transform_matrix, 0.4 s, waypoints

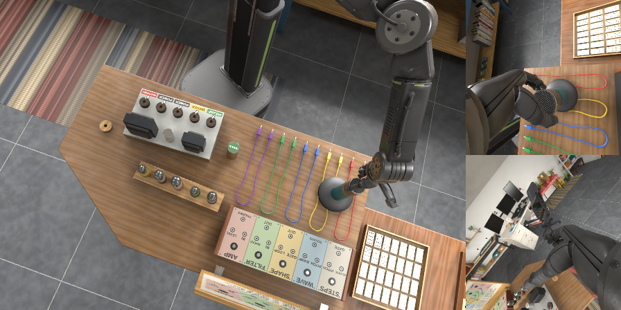R 563 -188 1291, 15 96 -25, 91 -23 -35, 81, tips 13 -10 103, 18 89 104, 3 90 105, -11 90 102, -24 88 86. L 195 731 971, 45 -16 -88, 83 -30 47, 55, tips 12 -5 104, 20 -74 106, 6 -72 105, -8 -34 55, -18 -33 50. Base. Camera 599 571 1821, -23 -16 -96, -75 66 7
right matrix: 0.396 0.905 0.153 0.563 0.168 -0.235 0.957 -0.188 0.903 -0.354 -0.245 1.291; gripper: 0.081; thumb: 0.013 -0.010 0.103; index: 0.018 0.089 0.104; middle: 0.003 0.090 0.105; ring: -0.011 0.090 0.102; little: -0.024 0.088 0.086
left matrix: 0.341 0.828 0.446 0.195 0.940 -0.302 -0.158 0.731 0.004 0.473 -0.881 0.971; gripper: 0.055; thumb: 0.012 -0.005 0.104; index: 0.020 -0.074 0.106; middle: 0.006 -0.072 0.105; ring: -0.008 -0.034 0.055; little: -0.018 -0.033 0.050
base: 0.000 0.000 0.000

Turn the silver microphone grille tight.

right matrix: 0.397 0.905 0.152 0.563 0.169 -0.235 0.957 -0.187 0.902 -0.354 -0.246 1.291
left matrix: -0.047 0.882 0.470 0.193 0.999 0.040 0.025 0.731 0.003 0.470 -0.883 0.971; gripper: 0.052; thumb: 0.013 -0.002 0.105; index: 0.020 -0.067 0.106; middle: 0.005 -0.067 0.106; ring: -0.008 -0.034 0.056; little: -0.018 -0.033 0.049
